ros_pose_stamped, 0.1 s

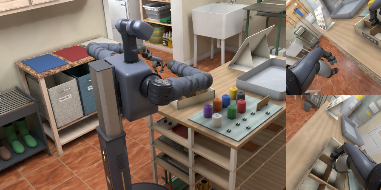R 515 184 85, 6 0 -100, 100 -1 6, 0, tips 15 38 123, 23 53 125, 7 52 125, -10 43 56, -22 42 51. L 451 439 132, 6 -2 -100, -100 6 -6, 15, tips 15 -32 125, 24 -61 126, 6 -62 126, -10 -40 66, -22 -39 59. Base. Camera -542 -1297 973, 39 80 -45, 87 -48 -9
right_pose: {position: {x: 0.5155, y: 0.1837, z: 0.0846}, orientation: {x: 0.711, y: 0.703, z: 0.022, w: 0.024}}
right_gripper: {position: 0.0000}
right_thumb: {thumb_x: 0.0149, thumb_y: 0.0385, thumb_z: 0.1234}
right_index: {index_x: 0.0234, index_y: 0.0533, index_z: 0.1250}
right_middle: {middle_x: 0.0065, middle_y: 0.0523, middle_z: 0.1250}
right_ring: {ring_x: -0.0098, ring_y: 0.0431, ring_z: 0.0561}
right_little: {little_x: -0.0220, little_y: 0.0420, little_z: 0.0511}
left_pose: {position: {x: 0.4507, y: 0.4386, z: 0.1321}, orientation: {x: -0.685, y: 0.728, z: -0.029, w: 0.017}}
left_gripper: {position: 0.0151}
left_thumb: {thumb_x: 0.0149, thumb_y: -0.0316, thumb_z: 0.1249}
left_index: {index_x: 0.0235, index_y: -0.0613, index_z: 0.1260}
left_middle: {middle_x: 0.0064, middle_y: -0.0622, middle_z: 0.1256}
left_ring: {ring_x: -0.0097, ring_y: -0.0401, ring_z: 0.0660}
left_little: {little_x: -0.0215, little_y: -0.0390, little_z: 0.0594}
base: {forward: 0.0000, left: 0.0000, turn_left: 0.000}

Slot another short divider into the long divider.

right_pose: {position: {x: 0.5156, y: 0.1834, z: 0.0745}, orientation: {x: 0.711, y: 0.702, z: 0.022, w: 0.024}}
right_thumb: {thumb_x: 0.0152, thumb_y: 0.0505, thumb_z: 0.1189}
right_index: {index_x: 0.0221, index_y: 0.0477, index_z: 0.1229}
right_middle: {middle_x: 0.0058, middle_y: 0.0456, middle_z: 0.1214}
right_ring: {ring_x: -0.0099, ring_y: 0.0433, ring_z: 0.0560}
right_little: {little_x: -0.0217, little_y: 0.0420, little_z: 0.0511}
left_pose: {position: {x: 0.4506, y: 0.4384, z: 0.1323}, orientation: {x: -0.685, y: 0.728, z: -0.029, w: 0.017}}
left_gripper: {position: 0.0153}
left_thumb: {thumb_x: 0.0149, thumb_y: -0.0314, thumb_z: 0.1249}
left_middle: {middle_x: 0.0064, middle_y: -0.0621, middle_z: 0.1256}
left_ring: {ring_x: -0.0098, ring_y: -0.0401, ring_z: 0.0661}
left_little: {little_x: -0.0213, little_y: -0.0390, little_z: 0.0594}
